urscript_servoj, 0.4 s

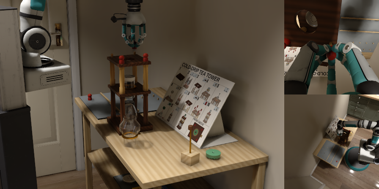R joints 13 5 113 0 62 -36, 497 -96 371, 0 0 -100, 92 40 0, 14, tips 0 -14 145, 13 -5 145, 8 12 145, -9 13 145, -15 -5 145. Torso joints 682. Base. Camera -581 -1522 715, 59 75 -31, 79 -62 0
servoj([0.2186, 0.0901, 1.9658, 0.0024, 1.0851, -0.6301])
rq_move(233)
set_thumb([0.000, -0.014, 0.145])
set_index([0.013, -0.005, 0.145])
set_middle([0.008, 0.012, 0.145])
set_ring([-0.009, 0.013, 0.145])
set_little([-0.015, -0.005, 0.145])
set_torso([0.682])
set_base([0.000, 0.000, 0.0000])

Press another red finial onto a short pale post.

servoj([0.2246, 0.0929, 1.9743, -0.0001, 1.0655, -0.6283])
rq_move(227)
set_thumb([0.000, 0.009, 0.129])
set_index([-0.019, 0.007, 0.117])
set_middle([-0.012, -0.017, 0.117])
set_ring([0.011, -0.017, 0.117])
set_little([0.019, 0.005, 0.116])
set_base([0.000, 0.000, -0.0001])
